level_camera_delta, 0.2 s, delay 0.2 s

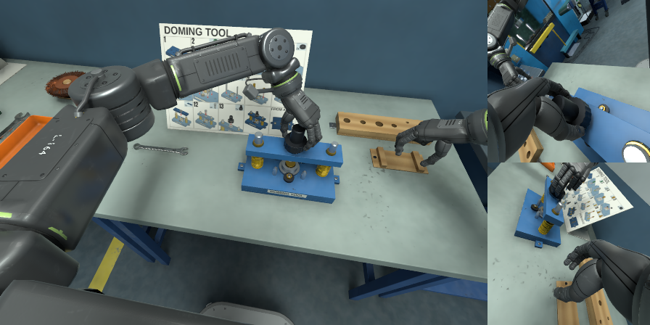R 385 416 326, 0 100 0, -74 0 67, 40, tips 12 13 105, 20 65 105, 5 66 105, -8 34 56, -18 33 50. L 122 403 367, 0 100 0, -80 0 60, 45, tips 13 -11 105, 19 -69 105, 5 -67 106, -8 -36 47, -18 -35 43. Base. Head 9 53. Camera 548, 0 80 60, 100 0 0

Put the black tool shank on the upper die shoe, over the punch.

R500500500500500500501t500500500i500500500m500500500r500500500l499500499 L499501500501458501503t500502500i500498500m500499500r500501500l500500500 B500500500
